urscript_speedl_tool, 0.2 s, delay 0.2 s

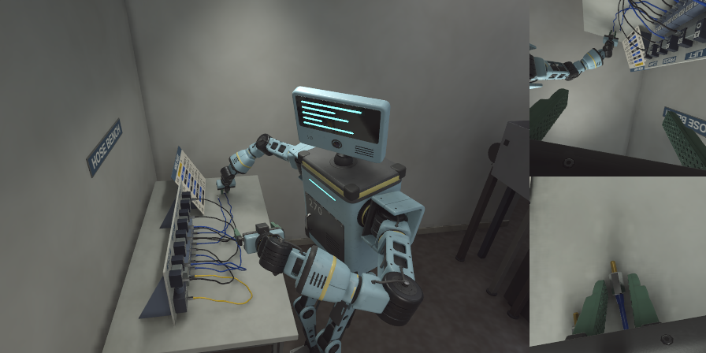R -246 1069 1719, -18 87 46, 94 1 34, 25. L -25 634 795, -28 33 90, -96 0 -29, 110. Base. Camera 1085, 0 49 87, 100 -1 0

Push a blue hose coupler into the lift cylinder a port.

speedl(in_tool([0.000, 0.000, 0.000, 0.00, 0.00, 0.00]), a=5) # right
rq_move(255) # right
speedl(in_tool([0.000, 0.000, 0.000, 0.00, 0.00, 0.00]), a=5) # left
rq_move(1) # left
set_base([0.000, 0.000, 0.00])
